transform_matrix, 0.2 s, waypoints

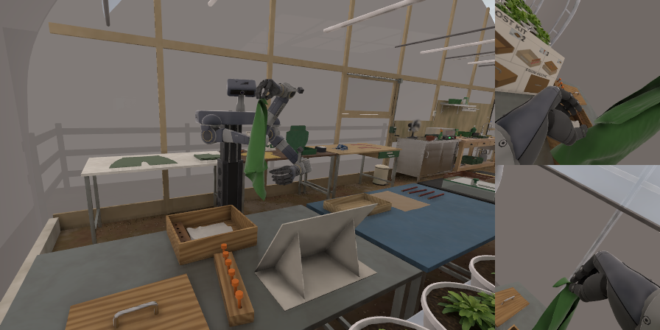R 500 -109 638, 29 -71 -64, 25 -59 77, 0, tips 17 38 125, 21 51 126, 3 50 125, -13 47 122, -28 49 109. L 532 -51 286, -31 -95 -9, -95 31 1, 29, tips 15 -25 124, 21 -69 125, 4 -69 125, -13 -70 122, -28 -72 109. Base. Camera 1492 -693 589, -86 45 -23, 45 89 3
right matrix: 0.925 0.249 0.286 0.500 0.379 -0.589 -0.714 -0.109 -0.009 0.769 -0.639 0.638; gripper: 0.000; thumb: 0.017 0.038 0.125; index: 0.021 0.051 0.126; middle: 0.003 0.050 0.125; ring: -0.013 0.047 0.122; little: -0.028 0.049 0.109
left matrix: -0.020 -0.951 -0.309 0.532 -0.087 0.310 -0.947 -0.051 0.996 0.007 -0.089 0.286; gripper: 0.029; thumb: 0.015 -0.025 0.124; index: 0.021 -0.069 0.125; middle: 0.004 -0.069 0.125; ring: -0.013 -0.070 0.122; little: -0.028 -0.072 0.109
base: 0.000 0.000 0.000

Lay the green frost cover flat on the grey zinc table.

right matrix: 0.925 0.249 0.287 0.500 0.379 -0.589 -0.714 -0.109 -0.009 0.769 -0.639 0.638; thumb: 0.020 0.073 0.107; index: 0.019 0.031 0.117; middle: 0.005 0.042 0.121
left matrix: -0.022 -0.951 -0.309 0.526 -0.084 0.310 -0.947 -0.066 0.996 0.005 -0.086 0.288; gripper: 0.030; thumb: 0.015 -0.024 0.124; middle: 0.003 -0.070 0.125; little: -0.027 -0.072 0.109
